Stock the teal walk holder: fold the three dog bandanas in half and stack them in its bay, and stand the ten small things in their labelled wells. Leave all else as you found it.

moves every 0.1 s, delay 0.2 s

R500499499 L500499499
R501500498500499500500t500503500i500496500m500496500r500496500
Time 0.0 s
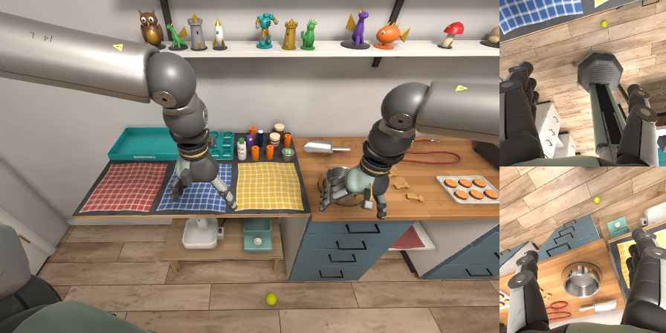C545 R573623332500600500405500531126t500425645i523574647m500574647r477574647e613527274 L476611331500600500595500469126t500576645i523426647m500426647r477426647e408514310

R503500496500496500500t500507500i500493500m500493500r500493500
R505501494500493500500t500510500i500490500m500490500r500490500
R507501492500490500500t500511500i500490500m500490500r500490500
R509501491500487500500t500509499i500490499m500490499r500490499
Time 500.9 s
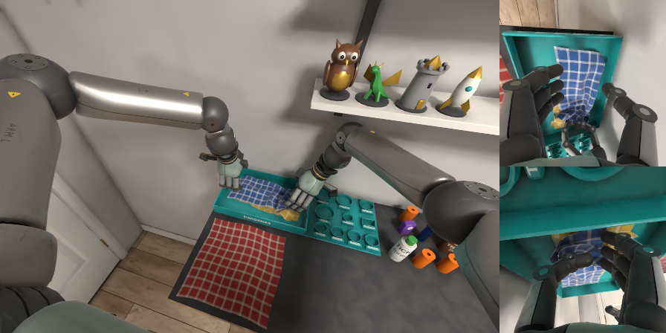C545 R543658366459591504473492404012t500503632i523533646m500533647r477533646e587573292 L492636374512593535528463588054t500537645i523465647m500465646r477465647e420539326

Rt500496506
Rt500497505
Rt500496504
Rt500495504
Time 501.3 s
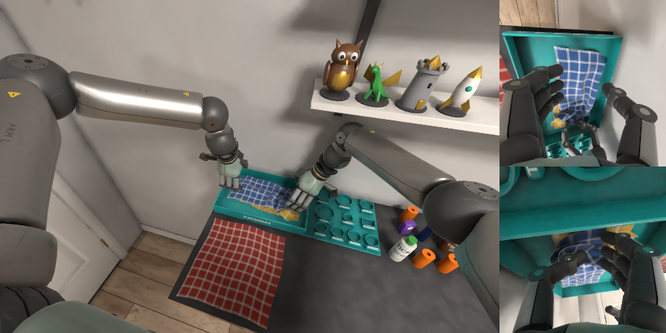C545 R543658366459591504473492404019t500496639i523533646m500533647r477533646e587573292 L492636374512593536528463588054t500537645i523465647m500465646r477465647e420539326

Rt500495504
hold
hold
R500500497
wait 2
Rt500496500
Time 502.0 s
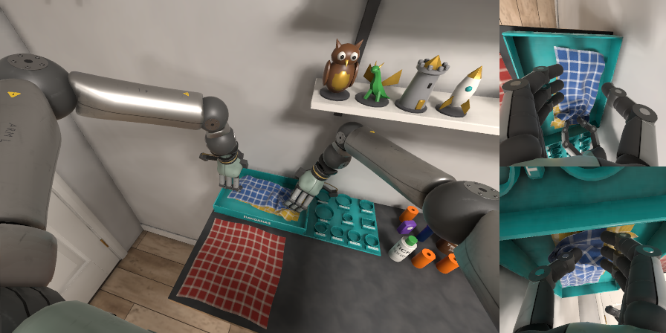C545 R543658366459591504473492404025t500490645i523532646m500533647r477533646e587573292 L492636374512593536528463588054t500537645i523465647m500465646r477465647e420539326

Rt500494499
Rt500493499
Rt500492500
Rt500491500
Rt500490501
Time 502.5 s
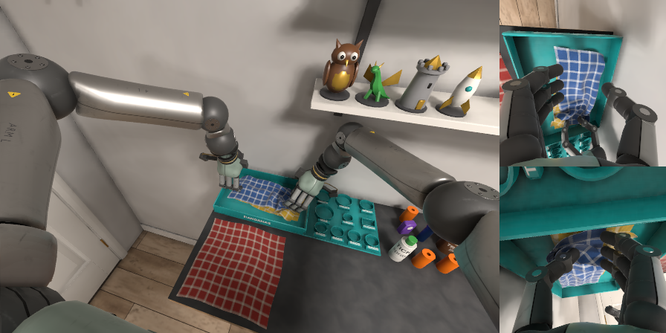C545 R543658366459591504473492404030t500486645i523532646m500533647r477533646e587573292 L492636374512593536528463588054t500537645i523465647m500465646r477465647e420539326

Rt500490500
Rt500489500
Rt500489500
Rt500490500
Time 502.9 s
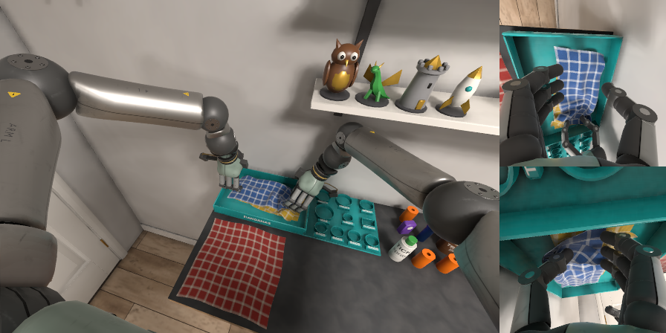C545 R543658366459591504473492404039t500476645i523532646m500533647r477533646e587573292 L492636374512593536528463588054t500537645i523465647m500465646r477465647e420539326

hold
hold
hold
hold
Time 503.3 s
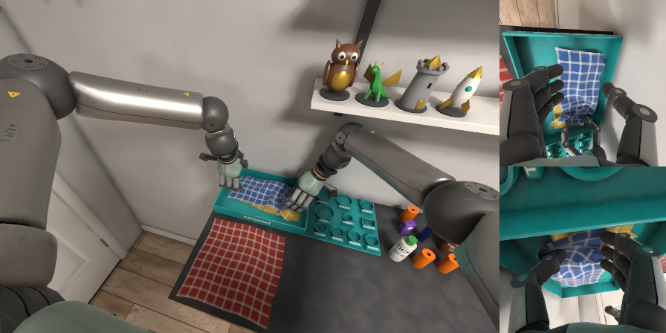C545 R543658366459591504473492404049t500466645i523532646m500533647r477533646e587573292 L492636374512593536528463588054t500537645i523465647m500465646r477465647e420539326

hold
Rt500493500
Rt500485500
Rt500485500
Rt500488500
Rt500493500
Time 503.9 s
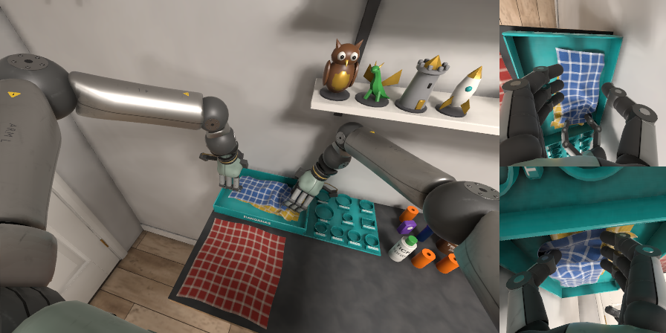C545 R543658366459591504473492404058t500457645i523532646m500533647r477533646e587573292 L492636374512593536528463588054t500537645i523465647m500465646r477465647e420539326

hold
hold
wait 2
R500498498501500500500 L501500499
R500495497502501500500 L502501499499500500500
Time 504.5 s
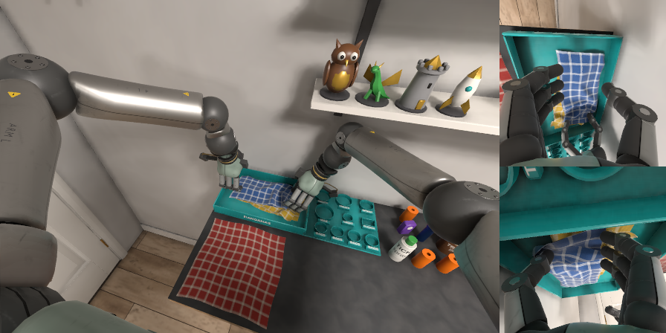C545 R543658366459591504473492404067t500448645i523532646m500533647r477533646e587573292 L492636374512593536528463588054t500537645i523465647m500465646r477465647e420539326

R501492496504501500500 L503503500498500501500
R501490495505501500500 L505504501
R500490496505502500500 L506506501498500501500
R498489498506503499500 L507508502497500501500
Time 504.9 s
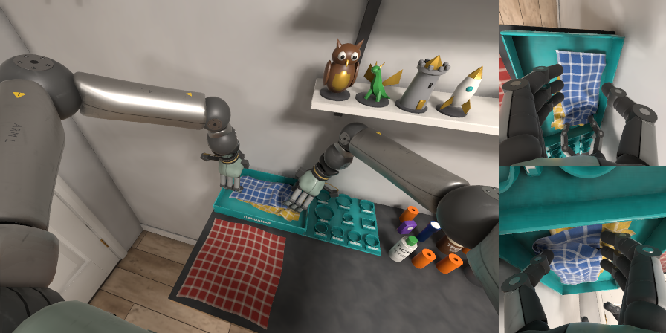C545 R543656365459591508472496404067t500448645i523532646m500533647r477533646e592574290 L493637374511594534528465589054t500537645i523465647m500465646r477465647e422540327

R497491499505502499500 L506507502
hold
L500500500500500500500
hold
